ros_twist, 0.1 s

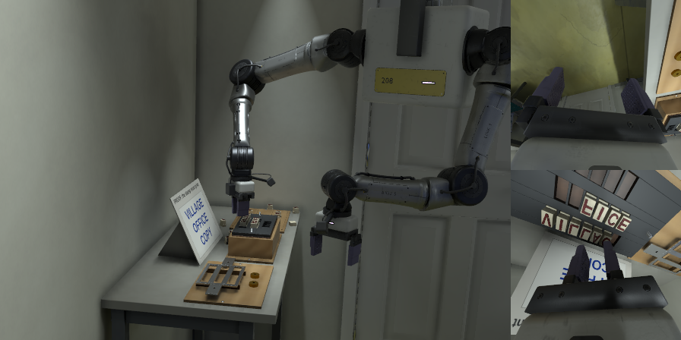R 253 -466 121, 0 0 -100, 43 90 0, 26. L 449 -2 138, 0 0 -100, 0 -100 0, 94. Base. Camera 1644 666 612, -78 -60 -19, -62 79 3

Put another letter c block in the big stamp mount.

right_twist: {linear: {x: -0.027, y: -0.028, z: -0.002}, angular: {x: 0.01, y: 0.01, z: -1.45}}
right_gripper: {position: 0.026}
left_twist: {linear: {x: 0.000, y: 0.000, z: 0.000}, angular: {x: 0.00, y: 0.00, z: 0.00}}
left_gripper: {position: 0.094}
cmd_vel: {linear: {x: 0.000, y: 0.000}, angular: {z: 0.00}}
